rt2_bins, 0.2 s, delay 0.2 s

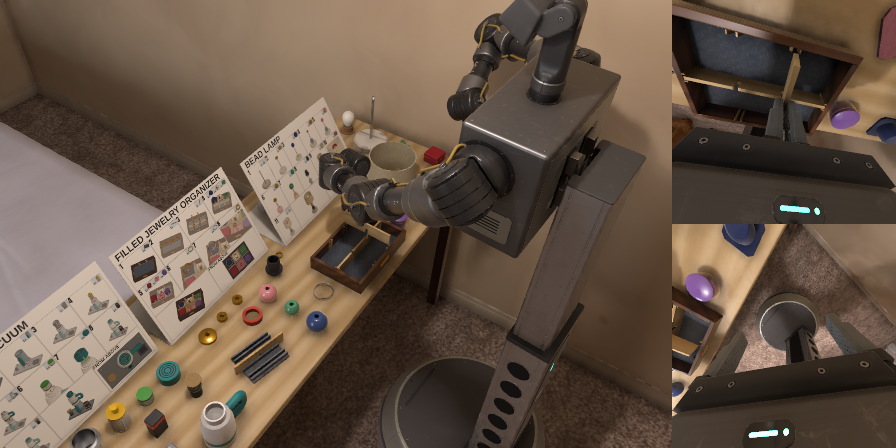R 280 -268 181, 0 0 -100, -58 -81 0, 110. L 481 -18 101, -17 -1 -99, 8 -100 0, 5. Base. Camera -267 1065 1410, 43 -56 -71, -78 -62 1

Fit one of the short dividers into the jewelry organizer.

0 128 128 128 128 128 128 0 128 128 125 128 128 128 255 128 128 128
